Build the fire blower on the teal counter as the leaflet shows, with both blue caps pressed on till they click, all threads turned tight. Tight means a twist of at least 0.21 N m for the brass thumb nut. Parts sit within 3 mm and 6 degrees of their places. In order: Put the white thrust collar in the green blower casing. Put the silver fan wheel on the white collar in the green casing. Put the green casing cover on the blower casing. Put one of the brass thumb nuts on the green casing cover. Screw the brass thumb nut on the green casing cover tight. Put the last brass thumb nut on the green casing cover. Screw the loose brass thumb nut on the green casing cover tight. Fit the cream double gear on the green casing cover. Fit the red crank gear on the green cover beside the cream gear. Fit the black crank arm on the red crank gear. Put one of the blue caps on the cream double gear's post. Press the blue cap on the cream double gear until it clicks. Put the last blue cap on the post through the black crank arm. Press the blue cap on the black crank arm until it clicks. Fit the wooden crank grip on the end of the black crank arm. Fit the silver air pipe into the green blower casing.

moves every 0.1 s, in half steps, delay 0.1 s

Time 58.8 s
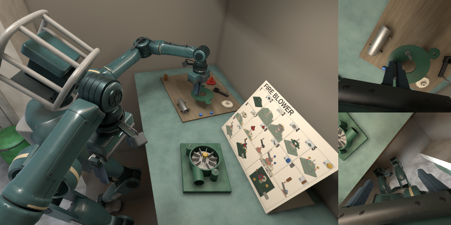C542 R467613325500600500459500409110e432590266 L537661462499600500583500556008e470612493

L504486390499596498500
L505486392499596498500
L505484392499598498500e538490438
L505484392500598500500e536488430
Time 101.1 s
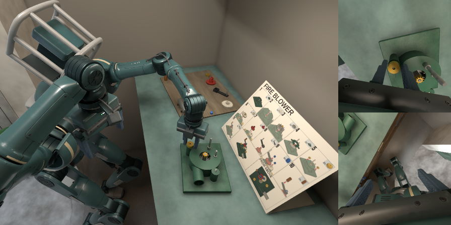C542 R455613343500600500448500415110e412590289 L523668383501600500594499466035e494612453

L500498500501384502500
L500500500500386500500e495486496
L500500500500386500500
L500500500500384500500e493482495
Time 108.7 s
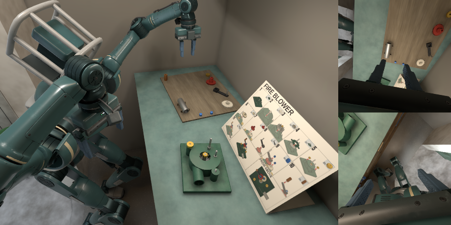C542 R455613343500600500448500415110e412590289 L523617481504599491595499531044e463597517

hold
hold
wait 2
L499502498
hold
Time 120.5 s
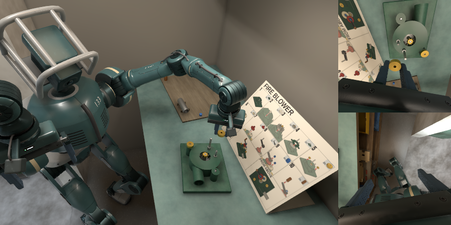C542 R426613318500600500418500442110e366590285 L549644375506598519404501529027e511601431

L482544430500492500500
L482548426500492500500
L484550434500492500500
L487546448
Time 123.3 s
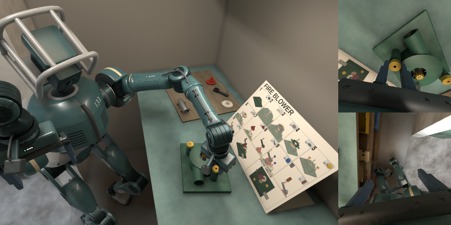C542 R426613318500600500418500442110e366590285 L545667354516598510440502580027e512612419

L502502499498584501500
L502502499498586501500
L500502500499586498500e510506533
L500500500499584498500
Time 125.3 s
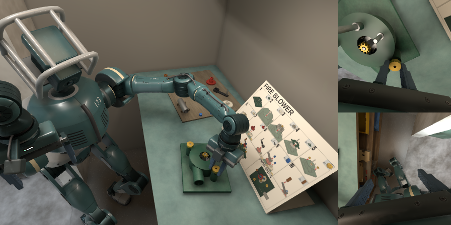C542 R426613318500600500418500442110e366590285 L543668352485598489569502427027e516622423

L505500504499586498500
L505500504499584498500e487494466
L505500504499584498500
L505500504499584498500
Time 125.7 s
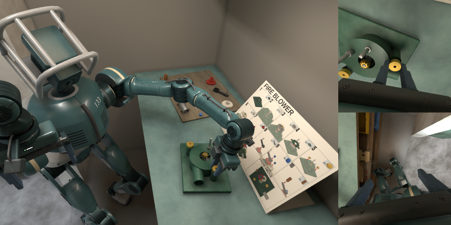C542 R426613318500600500418500442110e366590285 L542668353481598501505502400027e514623416

L506500504499584498500
L506500504499584498500
L505500502499578498500e493492486
L505500502500550500500
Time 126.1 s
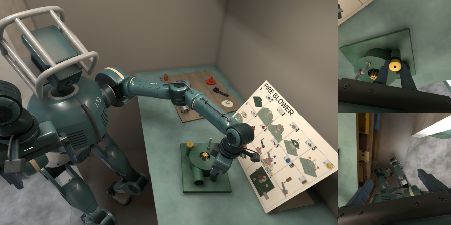C542 R426613318500600500418500442110e366590285 L542668354485598512446502416027e511623411

hold
hold
L504500500499500498500
hold
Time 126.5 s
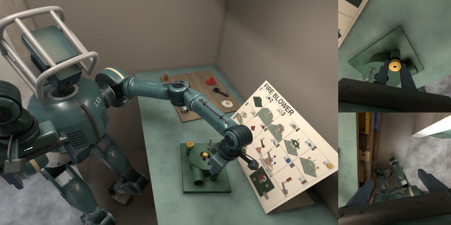C542 R426613318500600500418500442110e366590285 L543668354488598515428502430027e511622409

hold
L504500500500498500510
L504500500500498500508
L502500499
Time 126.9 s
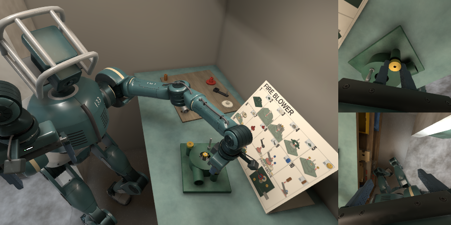C542 R426613318500600500418500442110e366590285 L543668354488598515428502431029e511622409

hold
L499500498499492498500
L502500499499452489500
L502500499499408480500
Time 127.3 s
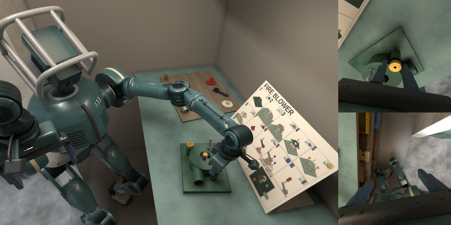C542 R426613318500600500418500442110e366590285 L543668354488598515430502429035e511622409

L502500499498388479500e514488545
L502500499496382479500
L502500499494382483500
L502502499491382487500
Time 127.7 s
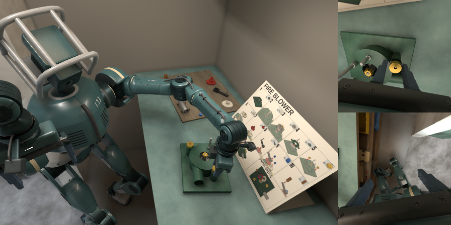C542 R426613318500600500418500442110e366590285 L544668354495600506497506400035e514620417

L502500499494382492500e505492522
L500500500499382498500
L500500500500380500500
L500502500501382502500e499494498
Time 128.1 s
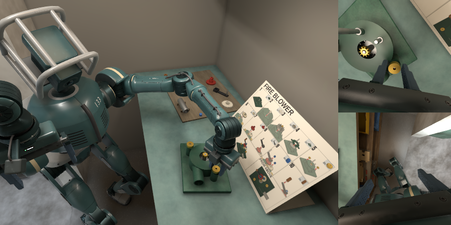C542 R426613318500600500418500442110e366590285 L544668353500600500574500433035e515619422

L500500500501382502500
L499500498500382500500
L500500500500382500500e499492498
L500500500501382502500
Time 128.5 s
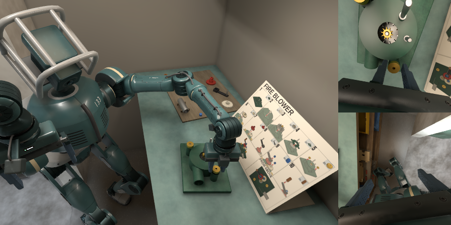C542 R426613318500600500418500442110e366590285 L544668353500600500599500512035e515618422

L500498500501382502500
L500500500501382502500e497490499
L500500500502382499500
L500500500502382499500
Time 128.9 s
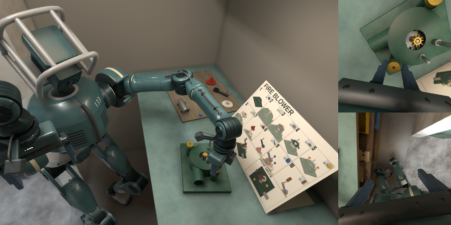C542 R426613318500600500418500442110e366590285 L544668353499600500556501583035e514617422

L500500500500382500500
L501500502500382500500e498490501
L500500500500382500500
L499500498500382500500
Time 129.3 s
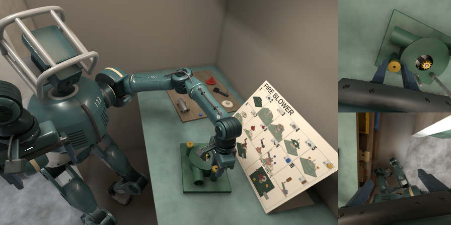C542 R426613318500600500418500442110e366590285 L544668353500600500473500596035e514615422

L500502500501382502500e496490497
L500500500500382500500
L500498500500382500500
L501500502500390500500
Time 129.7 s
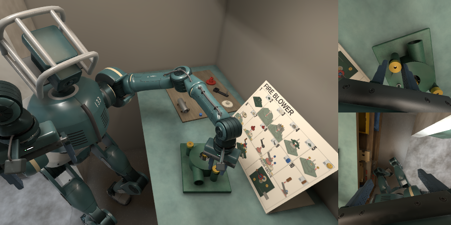C542 R426613318500600500418500442110e366590285 L544668353500600500409500542035e513613422

L501502502500428500500
hold
L499500498500496500500
Le496492497
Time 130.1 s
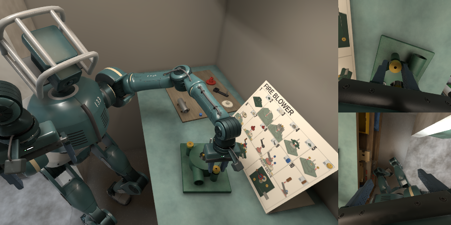C542 R426613318500600500418500442110e366590285 L544668353500600500400500490035e513612422

L500500500
hold
L500500500500508500465
L500500500500546500500
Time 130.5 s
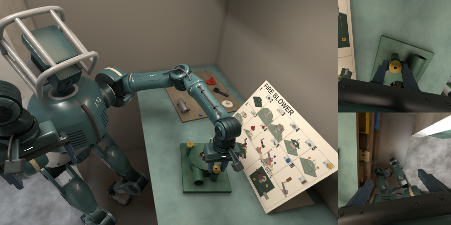C542 R426613318500600500418500442110e366590285 L544668353500600500400500491035e513611422

L500500500500588500500
L503500501500608500500
L503500501500612500500e501508502
L501500502499614498500
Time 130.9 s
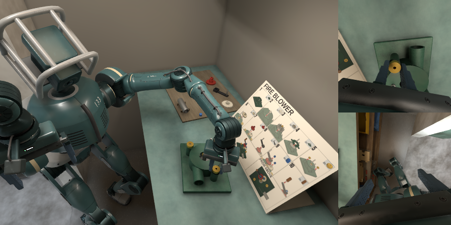C542 R426613318500600500418500442110e366590285 L544668353500600500409500542027e514614422

L501500502499614498500
L501500502500614500500e501506502
L501500502500612500500
L501500502500614500500
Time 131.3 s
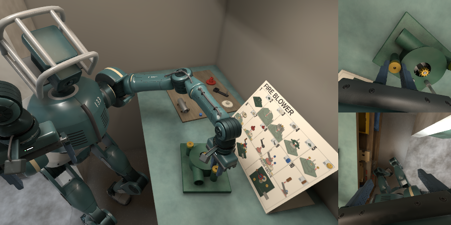C542 R426613318500600500418500442110e366590285 L544668353500600500469500595027e514615422

L502500504498614501500e502504504
L502500504498614501500
L502498504499612498500
L502498504499614498500
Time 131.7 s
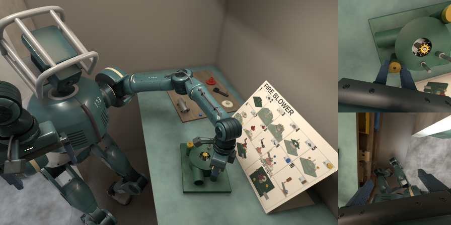C542 R426613318500600500418500442110e366590285 L544668353499600500550500587027e514617422

L502498504500614500500e500500500
L502498504500614500500
L502498504500612500500
L502498504500612500500
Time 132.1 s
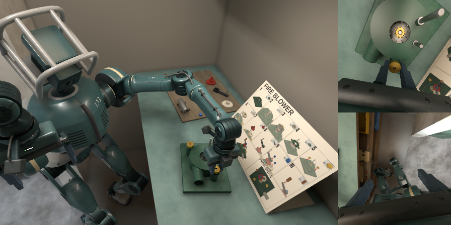C542 R426613318500600500418500442110e366590285 L544668353500600500598500522027e515618422

L502498504500614500500e501504502
L504498503500614500500
L504498503499612498500e501500502
L504498503499612498500
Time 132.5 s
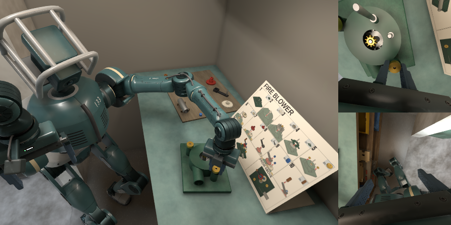C542 R426613318500600500418500442110e366590285 L543668353500600501582500443027e515620422

L504498503499614498500
L504498503499614498500e502504504
L504498503499614498500
L504498503499612498500e501498502
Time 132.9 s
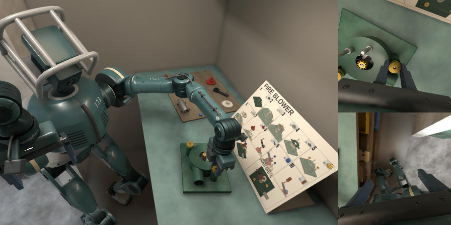C542 R426613318500600500418500442110e366590285 L543668353500600500514500401027e515621422

L504498503497612499500
L504498503497614499500
L504498503499606498500e502504504
L504498503500568500500
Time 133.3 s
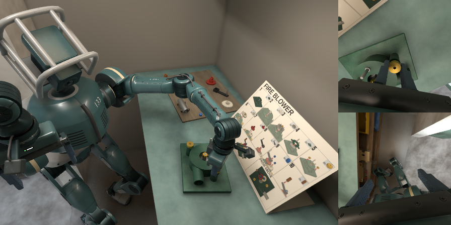C542 R426613318500600500418500442110e366590285 L543668353500600500436500423027e516622422

L504498503500526500500
hold
hold
L504498503500452500510
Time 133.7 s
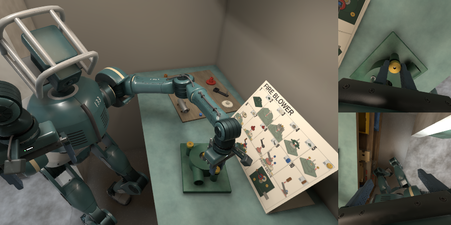C542 R426613318500600500418500442110e366590285 L543668353500600500416500446027e516622422

L504498503500406500508e499492503
L503498501500388500500
L499500498500388500500
L499500498500386500500e499494498
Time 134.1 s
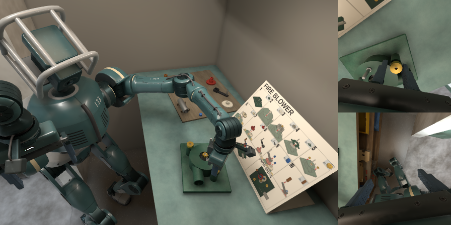C542 R426613318500600500418500442110e366590285 L544668354500600500455500411035e516621423

L500500500500386500500
L500500500500386500500
L498502501501386502500e499494498
L498500501501386502500
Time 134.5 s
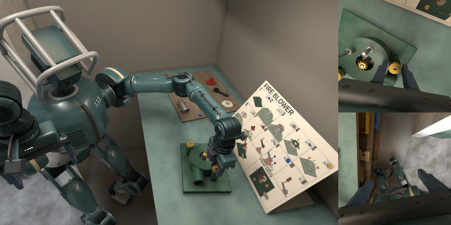C542 R426613318500600500418500442110e366590285 L544668353501600500525499403035e515620423

L500498500503386501500
L499500498501386502500e498494496
L499500498500388500500
L500500500500388500500
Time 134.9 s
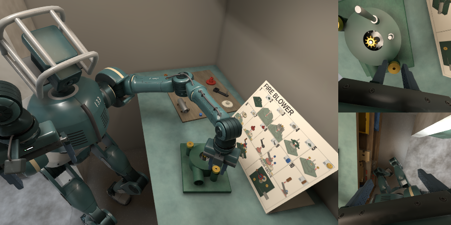C542 R426613318500600500418500442110e366590285 L544668353500600500593500463035e515619422

L501502502500386500500e500494500
L500502500501386502500
L500498500501386502500
L500498500503386501500e496492500
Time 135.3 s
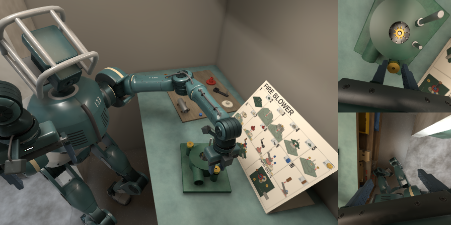C542 R426613318500600500418500442110e366590285 L544668353500600500590500543035e515618422

L500500500502386499500
L499500498500386500500
L500502500500388500500e498490501
L500500500500386500500
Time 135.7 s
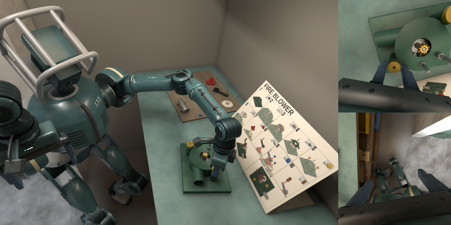C542 R426613318500600500418500442110e366590285 L544668353500600500529500596035e514617422

L500498500500386500500
L500500500500388500500e498492501
L500500500500388500500
L498500501500386500500
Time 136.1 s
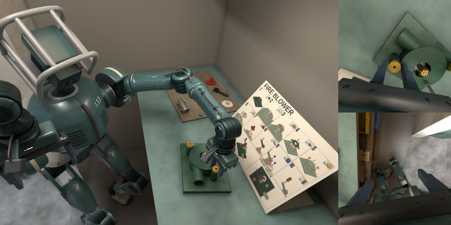C542 R426613318500600500418500442110e366590285 L544668353500600500449500586035e514615422

L500500500501386502500e496490500
L500500500501386502500
L500500500500394500500
L500500500500434500500
